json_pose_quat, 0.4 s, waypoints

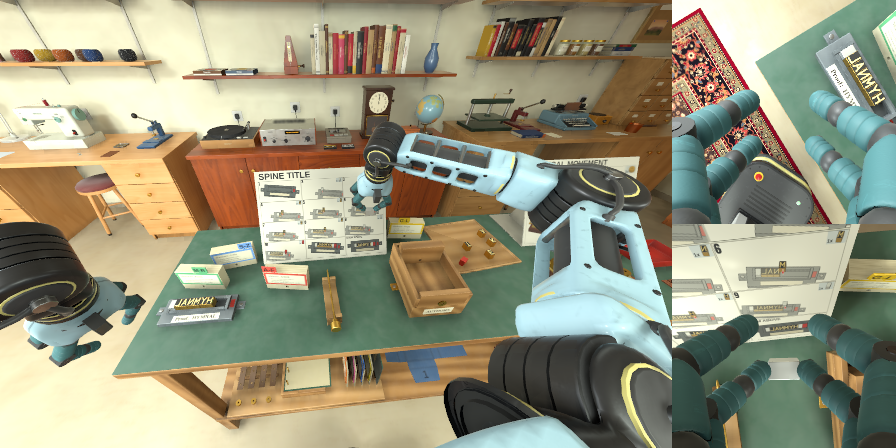R 538 -392 231, 41 -24 -88, -49 -87 1, 32, tips 19 -24 131, 19 24 131, -19 17 131, -19 -18 130. L 476 195 221, 39 26 -88, 55 -84 0, 32, tips 19 24 131, 19 -24 131, -19 -24 131, -19 24 131. Base. Head -30 39. Camera 128 -44 579, 67 -39 -63, -50 -86 0
{"right": {"position": [0.538, -0.392, 0.231], "rotation": [0.068, 0.938, -0.245, 0.234], "gripper": 0.032, "thumb": [0.019, -0.024, 0.131], "index": [0.019, 0.024, 0.131], "middle": [-0.019, 0.017, 0.131], "ring": [-0.019, -0.018, 0.130]}, "left": {"position": [0.476, 0.195, 0.221], "rotation": [0.071, -0.929, -0.278, -0.232], "gripper": 0.032, "thumb": [0.019, 0.024, 0.131], "index": [0.019, -0.024, 0.131], "middle": [-0.019, -0.024, 0.131], "ring": [-0.019, 0.024, 0.131]}, "base": [0.000, 0.000, 0.000], "head": [-0.527, 0.677]}

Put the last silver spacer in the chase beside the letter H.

{"right": {"position": [0.568, -0.259, 0.228], "rotation": [0.007, 0.971, -0.015, 0.240], "thumb": [0.019, -0.025, 0.131], "index": [0.019, 0.024, 0.130], "middle": [-0.019, 0.003, 0.126], "ring": [-0.019, -0.004, 0.124]}, "left": {"position": [0.477, 0.195, 0.221], "rotation": [0.070, -0.930, -0.278, -0.232]}}
